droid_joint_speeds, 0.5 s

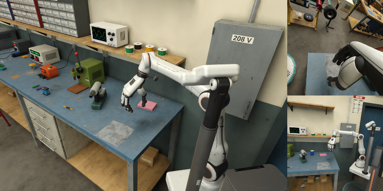R joints -31 6 83 -8 100 -101, 439 323 1167, 4 -22 -98, -18 96 -22, 60, tips 21 26 176, 30 107 178, 6 107 178, -18 108 173, -39 110 155. Torso joints 463. Camera -478 450 1824, 84 -15 -53, -17 -99 2

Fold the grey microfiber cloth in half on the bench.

[-0.15, 0.50, -0.38, -0.01, 0.15, -0.62, 0.56, 0.000, 0.000, 0.000, 0.000, 0.000, 0.000, 0.000, 0.000, 0.000, 0.000, 0.000, 0.000, 0.000, 0.000, 0.000, 0.000]
